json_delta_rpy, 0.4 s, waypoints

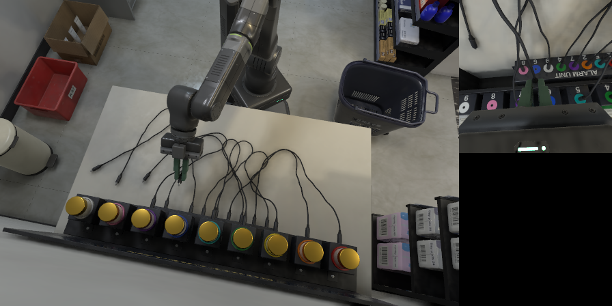R 412 -518 124, 55 -44 -71, 62 78 0, 10. Base. Camera 662 -495 882, -30 17 -94, 47 88 1

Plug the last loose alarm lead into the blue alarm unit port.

{"arm": {"position": {"x": 28.1, "y": -21.9, "z": -47.4}, "rotation": {"roll": -0.1, "pitch": -0.2, "yaw": 0.0}, "grip": 0.00}}
